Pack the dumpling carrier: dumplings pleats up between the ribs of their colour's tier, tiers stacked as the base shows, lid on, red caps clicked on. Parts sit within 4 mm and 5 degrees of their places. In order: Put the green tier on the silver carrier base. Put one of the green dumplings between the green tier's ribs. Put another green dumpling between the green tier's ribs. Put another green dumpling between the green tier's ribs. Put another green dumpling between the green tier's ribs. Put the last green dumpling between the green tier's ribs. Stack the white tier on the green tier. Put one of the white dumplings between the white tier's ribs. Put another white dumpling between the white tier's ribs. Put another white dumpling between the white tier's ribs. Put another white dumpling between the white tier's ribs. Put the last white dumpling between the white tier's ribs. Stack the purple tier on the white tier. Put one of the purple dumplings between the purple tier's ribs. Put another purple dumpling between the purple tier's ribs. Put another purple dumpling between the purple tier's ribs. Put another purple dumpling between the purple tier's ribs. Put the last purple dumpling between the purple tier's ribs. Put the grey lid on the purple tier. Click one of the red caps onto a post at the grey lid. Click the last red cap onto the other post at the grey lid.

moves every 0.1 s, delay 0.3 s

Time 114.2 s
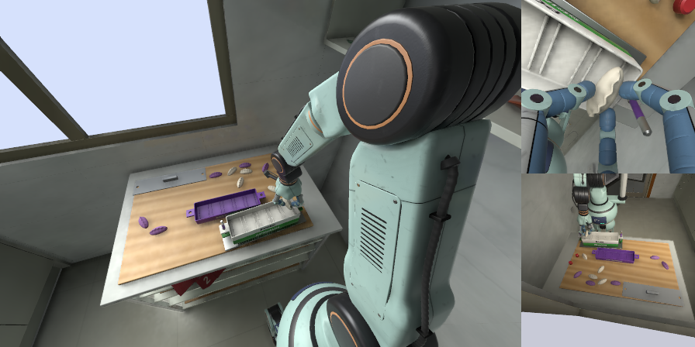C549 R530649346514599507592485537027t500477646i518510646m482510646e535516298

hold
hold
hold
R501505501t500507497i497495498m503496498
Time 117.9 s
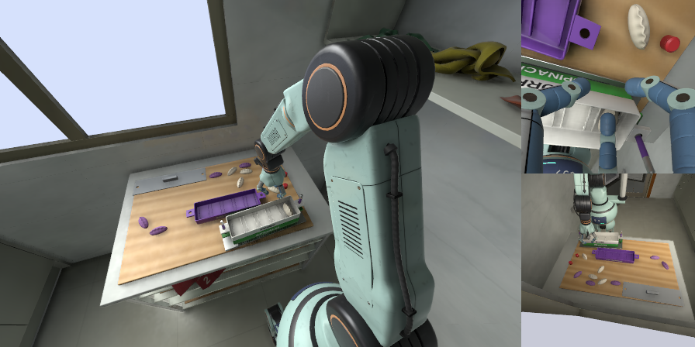C549 R512650365510599505599489511042t500471647i525514646m475514647e528524307

R463509536501516504500
R464509536501516503500
R464509535500516503500
R464509536500516504500
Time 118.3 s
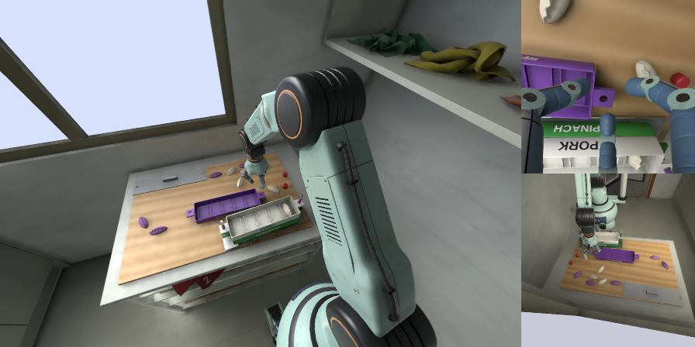C549 R496654381506600504599495486042t500471647i525514646m475514647e520536318

R464509537500517504500
R464509536500517503500
R466509533500515503500
R470507529501513503500
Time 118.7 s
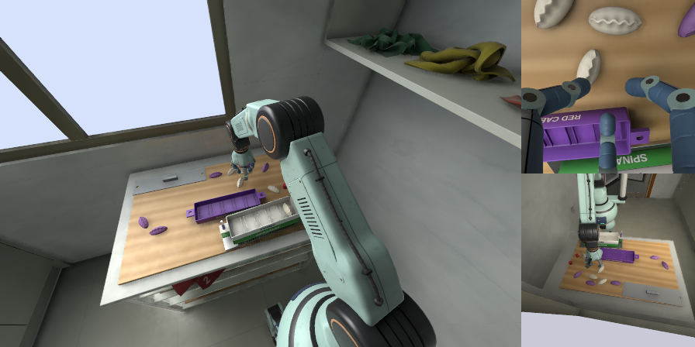C549 R480657396502600502592499462042t500471647i525514646m475514647e513553328

R478505522501510503500
R487503515501506502500
R494501508
R498500502500501500500
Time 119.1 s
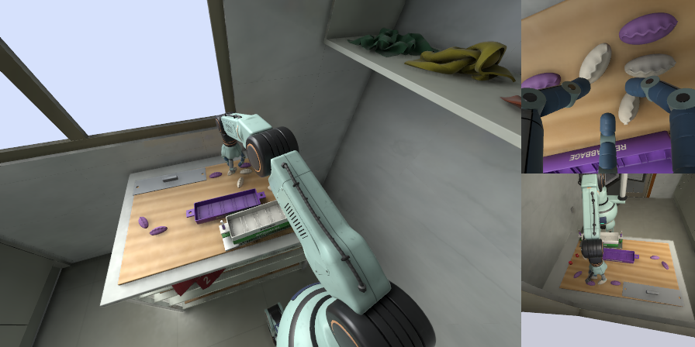C549 R467661408499600501583501444042t500471647i525514646m475514647e507575334

hold
hold
R500507500
R500514500500501500500
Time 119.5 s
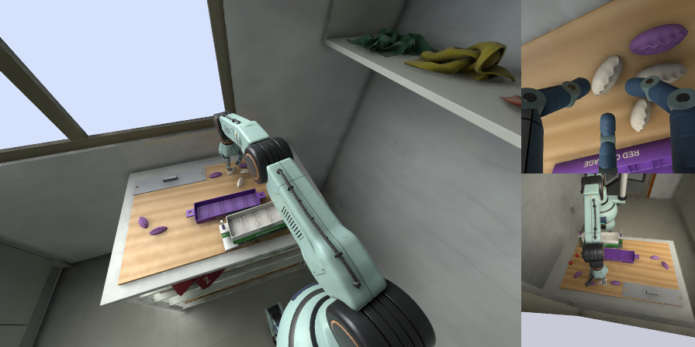C549 R466661410499600501581502442042t500471647i525514646m475514647e506580335

R499521500
R499523500
R500520500
R500512500
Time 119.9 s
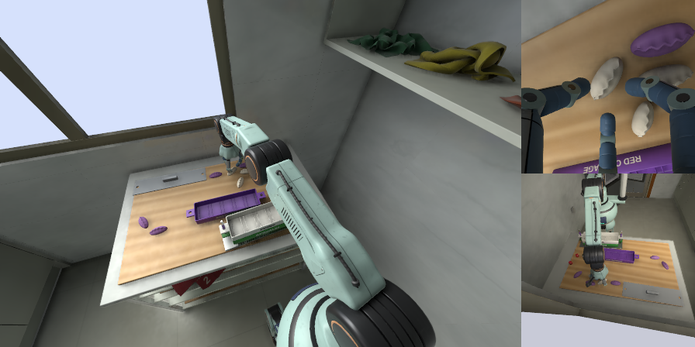C549 R466665410499600501581502441042t500471647i525514646m475514647e506582335

R500506500
hold
hold
Rt500505500i496498500m505498500
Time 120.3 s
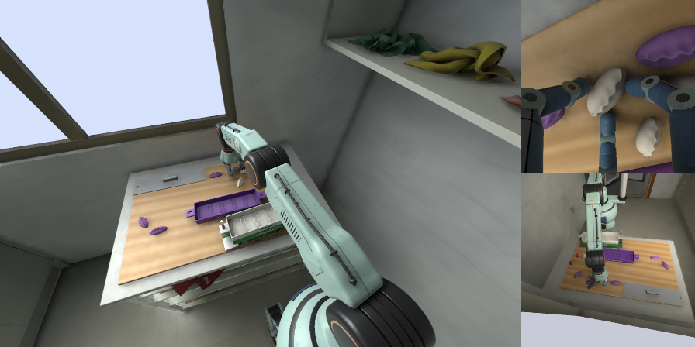C549 R466672410499600501581502441042t500471647i525514646m475514647e506587336

hold
Rt500505500m505498500
Rt500501499i499500499m502499499
Rt500504498i495497498m506496497
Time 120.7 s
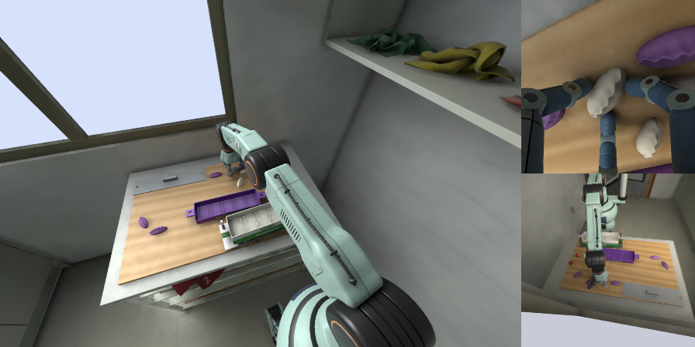C549 R465672410499600501581502441037t500474647i523513646m477514647e506587336

Rt500508497i491495496m509494495
Rt500509497i490494496m510494496
Ri492494497m508494497
Rt500508497m506495498
Rt500505498i500497500m501497500
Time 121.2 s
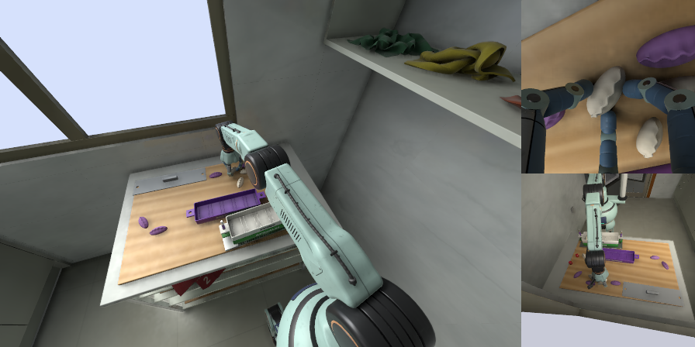C549 R465672410499600501581502441033t500475646i521513646m480512646e506587336

Ri501497500
R500500500
R500496500t500506498m500496499
R500492500
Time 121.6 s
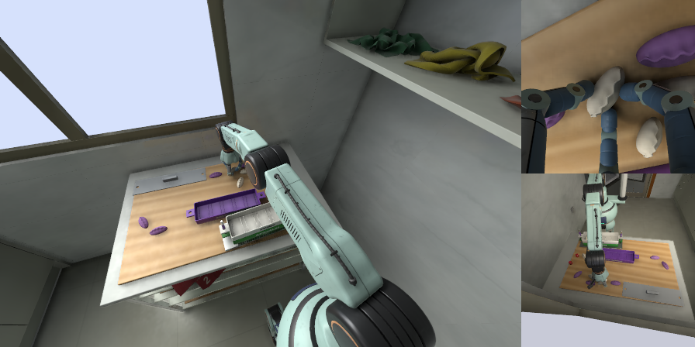C549 R465672410499600501581502441029t500476646i518511645m482512645e506587336

R502486498t500507498i499496499m501495499
R505483494500498500500
R512481484500493499500
R521483473500489498500
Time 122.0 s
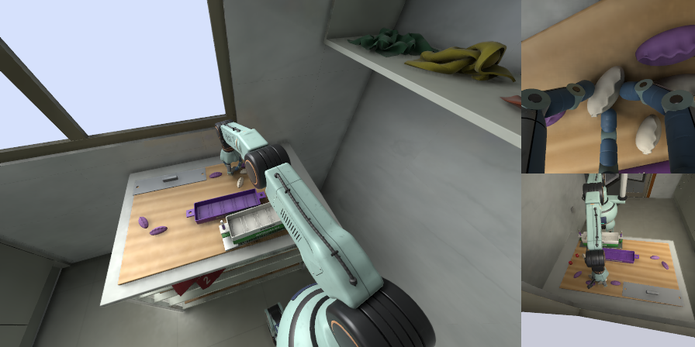C549 R466670410499600501581502441029t500476646i519511645m482511645e506585335

R527484465500486498500
R531486460499484498500
R532487458498483497500
R532487459498483497500
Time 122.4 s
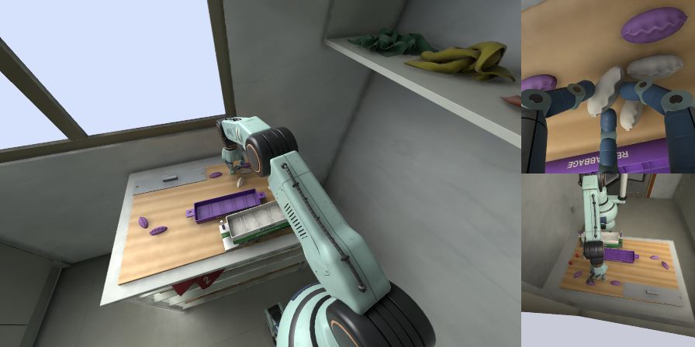C549 R472662402500600502587501451028t500476646i518511645m482511646e510561330

R531488459498483497500
R531488458498483497500
R531488459498483497500
R532487459498483497500
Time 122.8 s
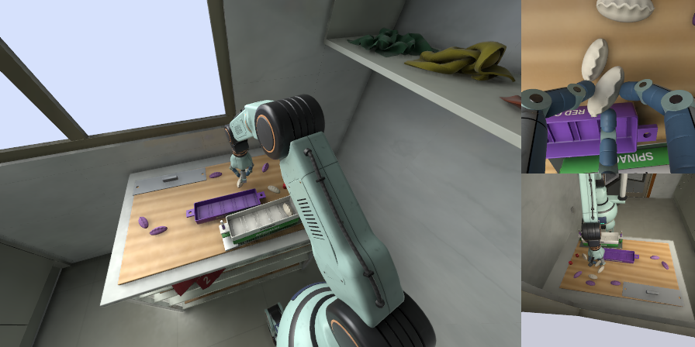C549 R486657384503600501597498475028t500476646i518511645m482511646e517540320

R532487460497483497500t500507497i500496499m500496499
R531487460497483497500
R531488459497483497500
R531490460497484497500
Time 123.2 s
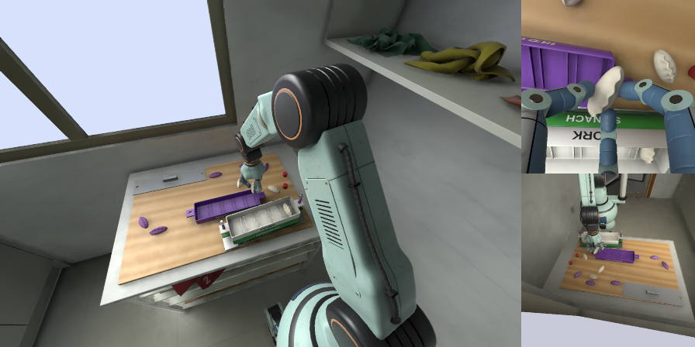C549 R498652368506600501600494497028t500476646i518511645m482511646e522529312

R528495464497485497500
R523502471498488498500
R514512483498493499500
R506521492499497499500
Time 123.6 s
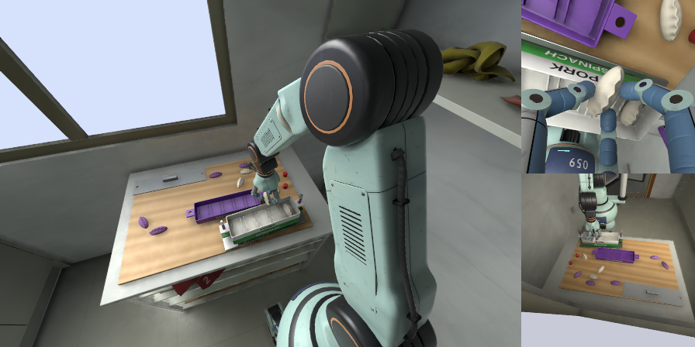C549 R513647348510600500596490526028t500477646i518511645m482511646e530517298

R501522498499499499500
R499517500
R500509500
hold
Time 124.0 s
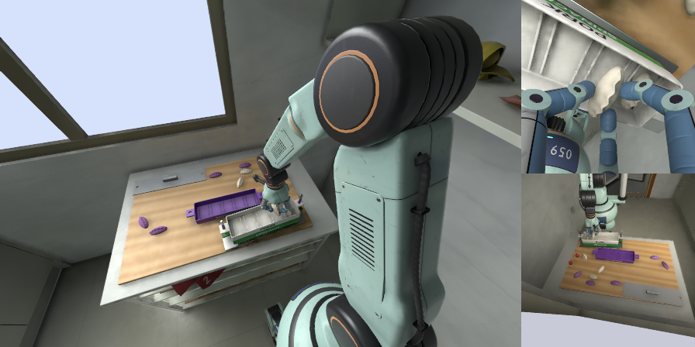C549 R518653341512599499593489535028t500477646i518511645m482511646e530518300

R500500500
hold
R500501500t500505498i500496500
R500505500501500501500
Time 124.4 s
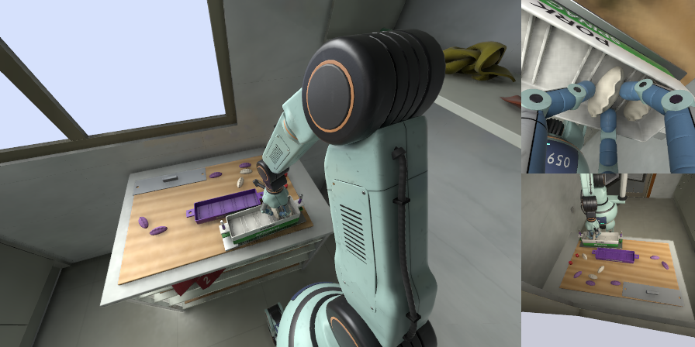C549 R518656342512599499593489535028t500477646i518511645m482511646e529520302

R499508500502500501500t500504499i501498500m499497500
R499506500t500503499m499498500
Ri502499500m498499500
Rt500502499
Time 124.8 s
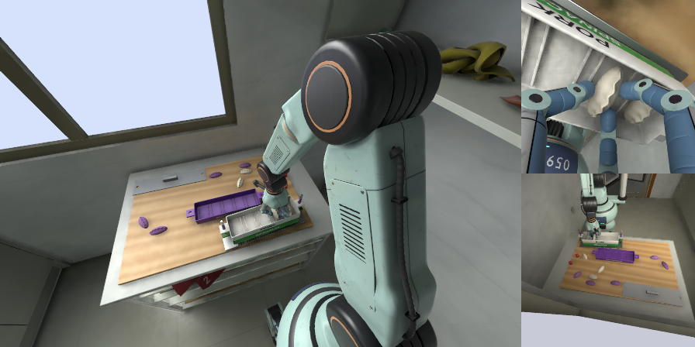C549 R518658342511599500593490535028t500476646i519511645m482511645e528520303

Ri503500501
Rm498500501
hold
Rt500502500
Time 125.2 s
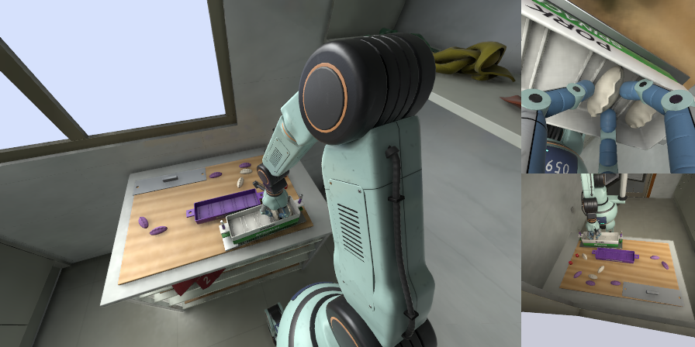C549 R518659342511599500593490535029t500476646i519511645m481511646e528521303

R501500501
R501500502t500501500i502500500
Ri501500500m499500500
Rt500499499i501501500
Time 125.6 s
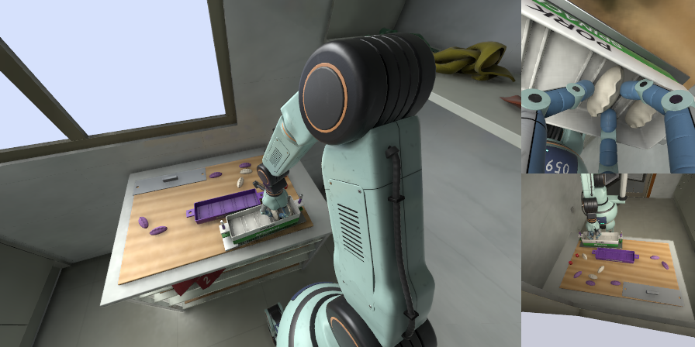C549 R518658342511599500593490535030t500475647i519511646m481512646e528521303

Rt500498499i502501500m499501499
Rt500499500m499501500
hold
hold
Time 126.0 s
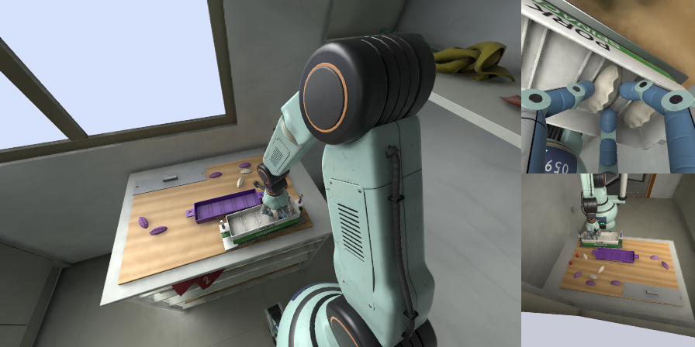C549 R518658342511599500593490535031t500475646i518512645m480512646e528521303

R500496500i504501501
R500492500m498501500
R500487500m499500500
R500484500t500499500m498501500
R500485500
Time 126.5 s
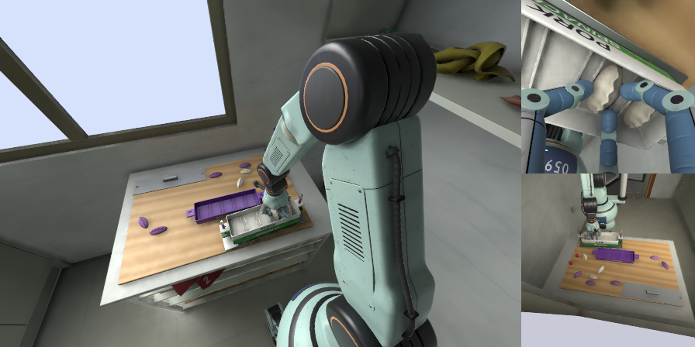C549 R518657342511599501593490535032t500475646i520512646m480512646e529520302

R500490500
R500495500
Rm499500500
hold
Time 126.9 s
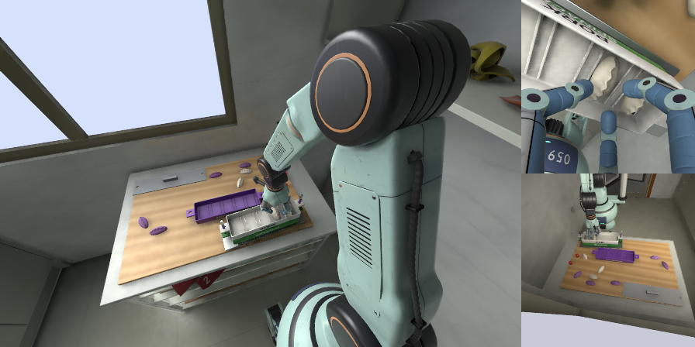C549 R518651342511599501593490535035t500474646i522513646m478513646e531517298

hold
R499495503500499500500t500497500i503502500m498501500
R497491506500497500500
R493492513499493501500t500498500
R490496520498489501500
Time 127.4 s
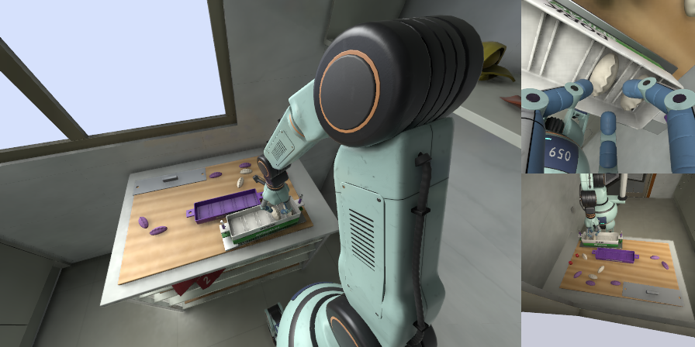C549 R518650342511599500593490535036t500474646i522513646m477513646e531516297

R487502528498485501500
R485506531498483501500
R484507531498482501500
R484507532499482502500
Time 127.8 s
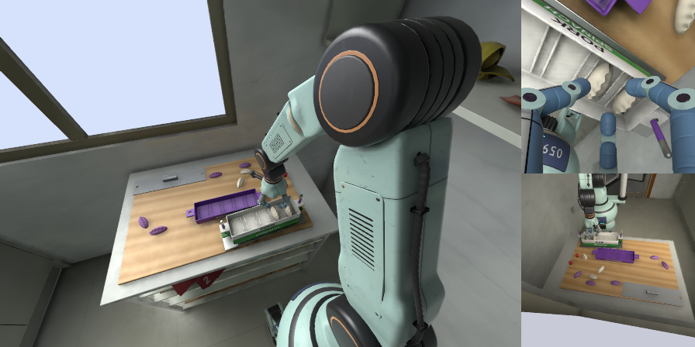C549 R515647349510600500588491547041t500471646i525515646m476514646e530519301

R484507532499482502500
R484507531499483502500
R484507531499483502500
R485507531499482502500
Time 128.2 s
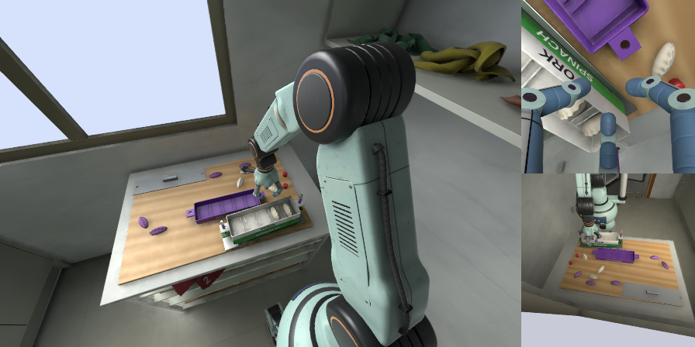C549 R508650363508600499572495569041t500471646i525515646m476514646e526526310

R485507531499482502500
R484507532499483502500
R484507532500483502500
R484507532500482502500
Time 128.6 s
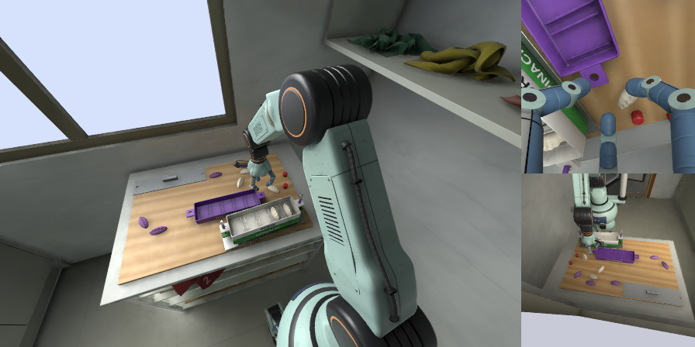C549 R501653377506600499552498586041t500471646i525515646m476514646e522535318

R485507531499482502500
R485508531499483502500
R484508532500483502500
R485507531500483502500
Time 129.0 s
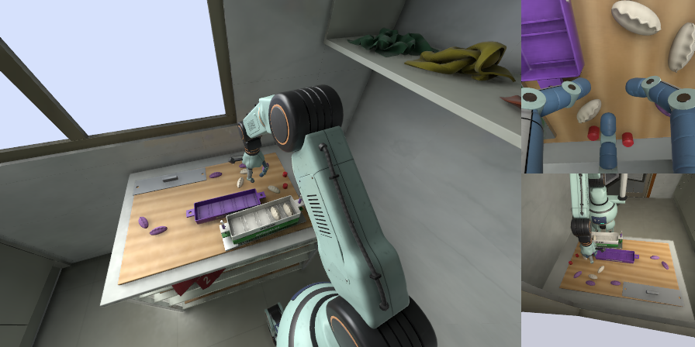C549 R494656390504600498527501596041t500471646i525515646m476514646e519547326

R486506529500483502500
R488506525501486502500
R490505519501490501500
R493503512500493501500
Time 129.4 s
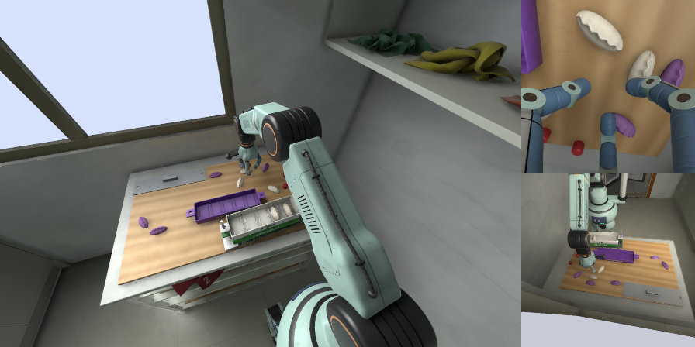C549 R487659404502600497501503600041t500471646i525515646m476514646e516563334

R497501506
hold
hold
hold
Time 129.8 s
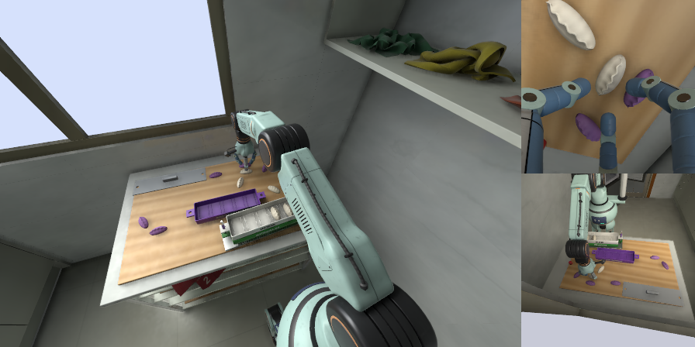C549 R484661411501600497487503599041t500471646i525515646m476514646e515572337

R500507500
R500514500
R500521500
R500523500
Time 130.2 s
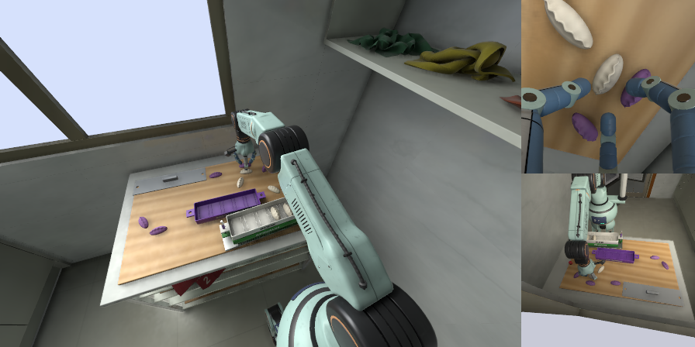C549 R484661412500600498487502599041t500471646i525515646m476514646e515572337

R500519500
R500512500
R500506500
hold
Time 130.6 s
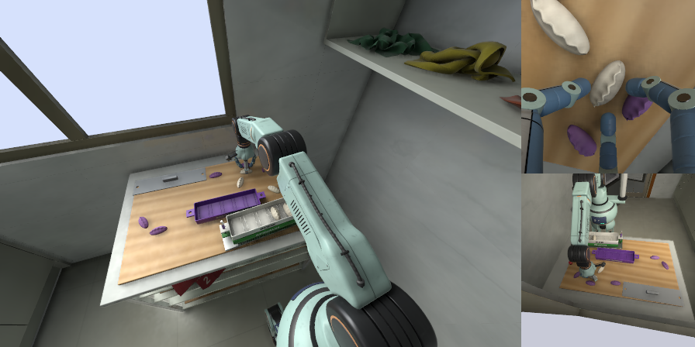C549 R484670411500600498487502599041t500471646i525515646m476514646e514578338

hold
Rt500505500i497498500m503498500
hold
Rm503498500
Rt500499500i501500500m504498500
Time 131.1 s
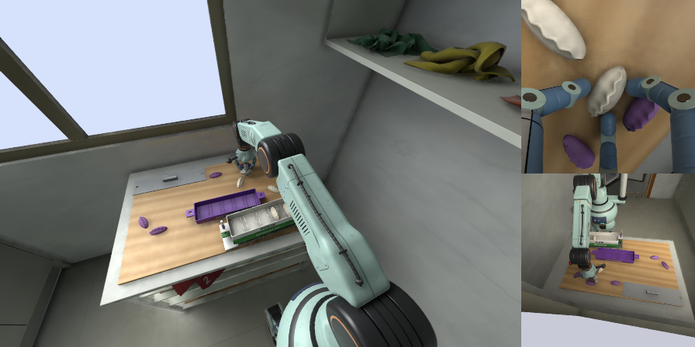C549 R484672412500600498487502599041t500471646i525515646m476514646e514579338

Rt500503499i497498499m503498499
Rt500506497i493496497m506496497
Rt500510497i490494496m509494496
hold
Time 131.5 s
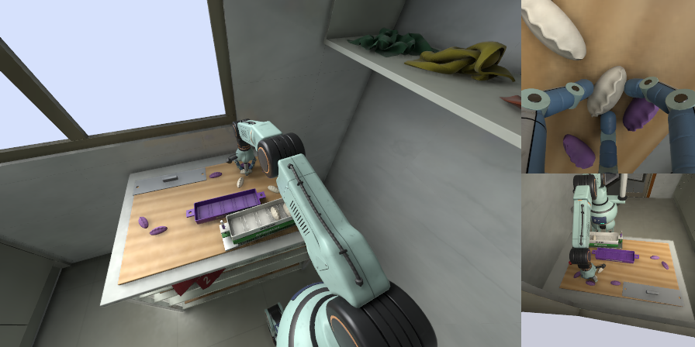C549 R484672412500600498487502599036t500474647i524514646m479513647e514578338

Rt500506498i497497499m504496498
Ri500497500m502497499
hold
Rm501496499
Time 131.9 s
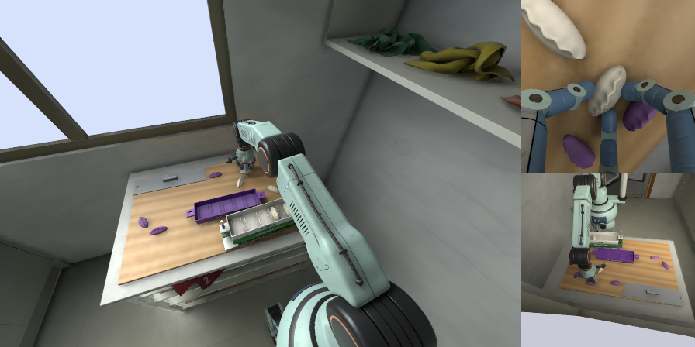C549 R484672412500600498487502599029t500476646i519512645m482512645e514578338

R500496500
R500491499
R500485498500498500500
R499483495500496500500t500506498i498496499m502496498
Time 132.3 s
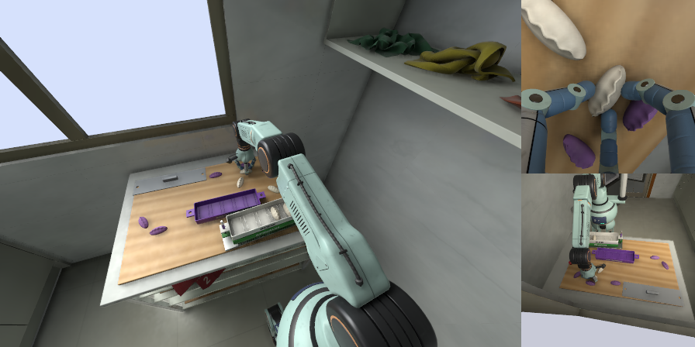C549 R484672412500600498487502599030t500477646i520512645m481512645e514578338

R499484488500492501500
R499488480500488501500
R499490474500485502500
R499491471500483502500
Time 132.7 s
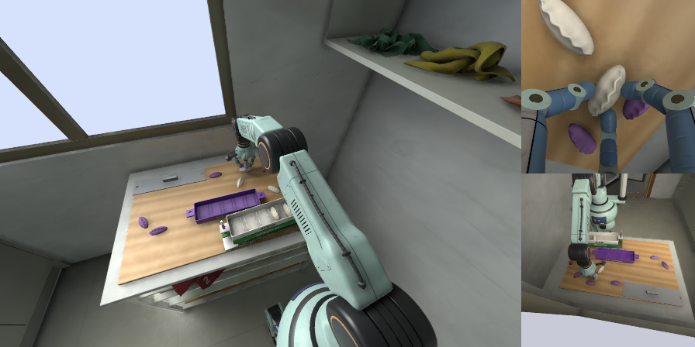C549 R483665409500600498480502598029t500477646i519511645m481511645e515570336

R499491470500482502500i499497500m501495500
R499492470500481502500
R499492471500481502500
R499492470500482502500
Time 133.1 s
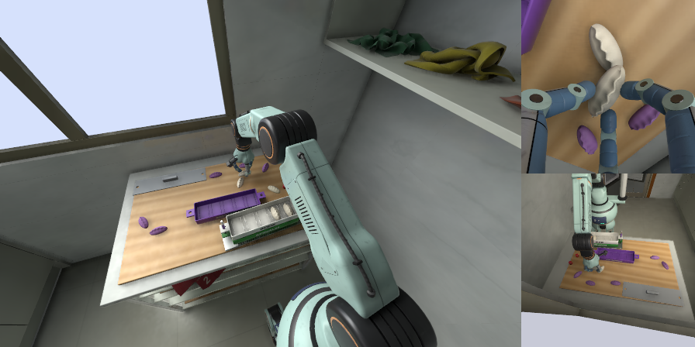C549 R483661397497600498457500590029t500477646i519511645m481511645e515555330

R499492470500482502500
R499492470501482502500
R499492471501482502500
R499492471500482502500
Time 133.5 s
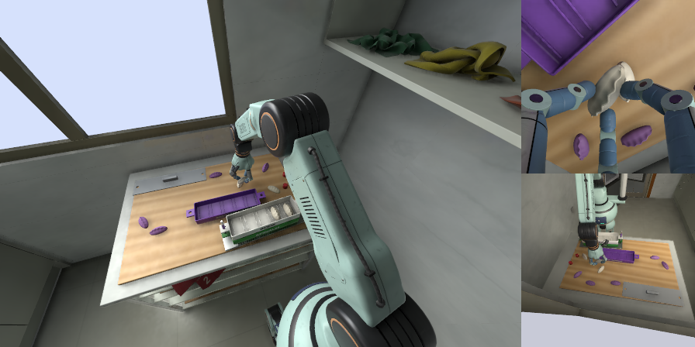C549 R482658384495600498433498574029t500477646i519511646m481510646e516544323

R499492470500482502500
R499492470501482502500
R499492470501482501500
R499492470501481501500t500507498i500496499
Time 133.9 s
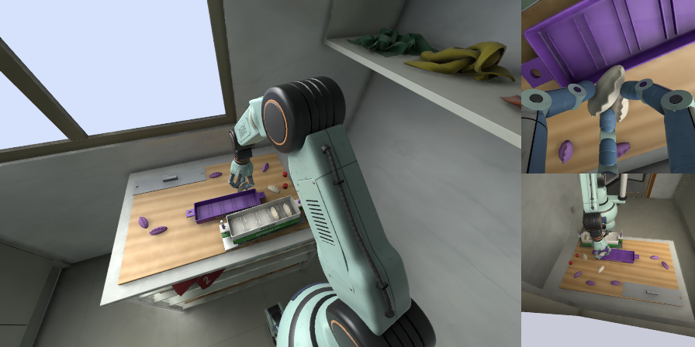C549 R482654371492600498416494553029t500477646i519511646m481510646e518535315

R499492471501481502500
R499492471502482502500
R498492471502483502500
R498492470501482502500
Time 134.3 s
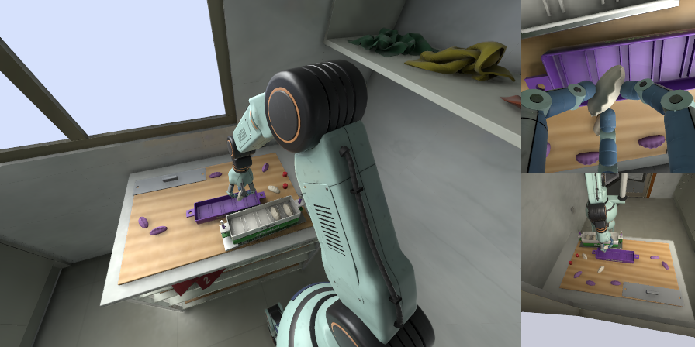C549 R481651358490599498404491527029t500477646i519511646m481510646e519527307

R499492470501482502500
R499492471502482502500
R499493471502482502500
R499495471502482502500
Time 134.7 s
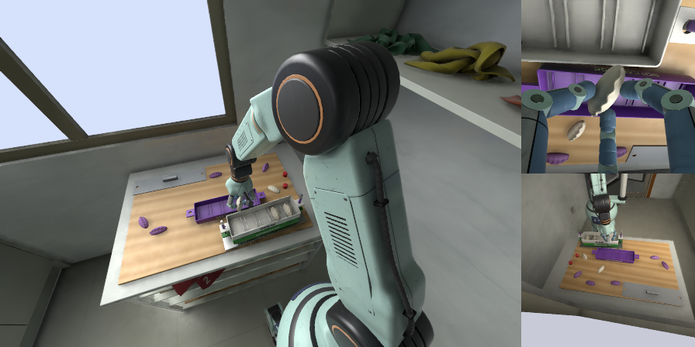C549 R480648346488599498401488504029t500477646i519511646m481510646e521522301

R499498474502484502500
R499503479502487502500
R500514486501491501500
R500522493
